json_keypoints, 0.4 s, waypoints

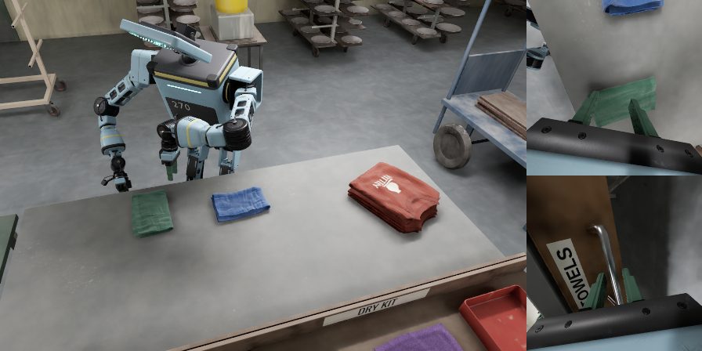R 438 -229 694, 62 54 -58, -44 -38 -82, 29. L 405 69 968, 20 6 -98, 93 28 21, 54. Base. Camera 1358 849 2004, -70 -27 -66, -37 93 3
{"right": {"points": [363.6, -293.4, 762.9, 448.2, -219.9, 713.5, 426.9, -238.4, 673.7]}, "left": {"points": [380.2, 62.1, 1084.8, 439.0, 79.8, 975.4, 370.1, 58.8, 959.8]}, "base": [0.0, 0.0, 0.000]}

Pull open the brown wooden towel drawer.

{"right": {"points": [365.4, -291.8, 762.5, 448.2, -219.8, 709.7, 429.7, -235.5, 675.7]}, "left": {"points": [380.4, 62.0, 1085.0, 439.1, 79.7, 975.5, 370.2, 58.9, 960.0]}, "base": [0.1, -0.7, 0.000]}
